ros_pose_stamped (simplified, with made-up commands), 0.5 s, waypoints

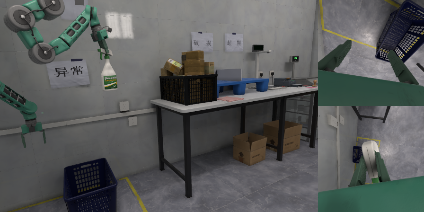R 82 -532 1175, 9 -32 -94, -96 -26 0, 24. L 326 -53 607, 0 0 -100, 0 -100 0, 104. Base. Camera -1156 -143 1047, 84 -52 -18, -53 -84 -5
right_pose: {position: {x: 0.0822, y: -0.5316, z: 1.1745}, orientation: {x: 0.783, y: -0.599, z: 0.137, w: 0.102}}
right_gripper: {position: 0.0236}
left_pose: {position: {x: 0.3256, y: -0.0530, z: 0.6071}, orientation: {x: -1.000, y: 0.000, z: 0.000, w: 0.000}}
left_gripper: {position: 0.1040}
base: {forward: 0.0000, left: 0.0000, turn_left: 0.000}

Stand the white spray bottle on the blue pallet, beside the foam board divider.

right_pose: {position: {x: 0.0822, y: -0.5325, z: 1.1781}, orientation: {x: 0.783, y: -0.599, z: 0.136, w: 0.103}}
right_gripper: {position: 0.0004}
left_pose: {position: {x: 0.3251, y: -0.0539, z: 0.6063}, orientation: {x: -1.000, y: 0.000, z: 0.000, w: 0.000}}
base: {forward: -0.0307, left: -0.0296, turn_left: 0.020}
